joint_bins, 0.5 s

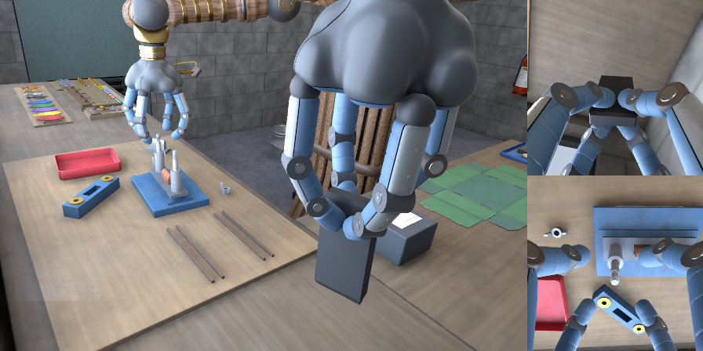R joints 27 82 -86 103 83 -96 34, 647 -19 1027, 0 0 -100, 76 65 0, 80, tips 0 -50 179, 48 0 179, 0 50 179, -48 0 179. L joints 7 99 85 54 -94 -100 -91, 744 682 1192, 0 -1 -100, -88 47 0, 17, tips 0 19 178, 17 3 177, -4 -18 178, -19 -4 177. Torso joints 357. Base. Camera 990 857 1362, -56 -70 -44, -80 60 7

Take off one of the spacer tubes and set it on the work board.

130 115 111 125 112 144 126 43 128 144 128 114 128 128 128 113 128 142 128 128 128 128 128 129 128 128 128 2 128 128 128 128 128 128 128 128 128 128 128 128 129 128 128 128
